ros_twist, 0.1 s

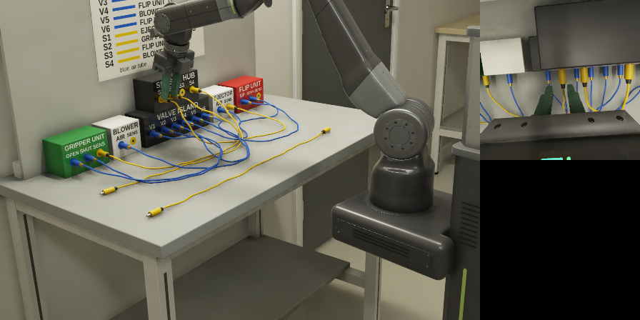R 688 185 149, 27 4 -96, 15 -99 0, 26. Base. Camera -733 1213 589, 70 -63 -35, -68 -73 -4

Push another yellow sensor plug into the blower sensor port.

twist: {linear: {x: -0.146, y: 0.122, z: 0.081}, angular: {x: 0.03, y: -0.08, z: 0.48}}
gripper: {position: 0.025}
cmd_vel: {linear: {x: 0.000, y: 0.000}, angular: {z: 0.00}}
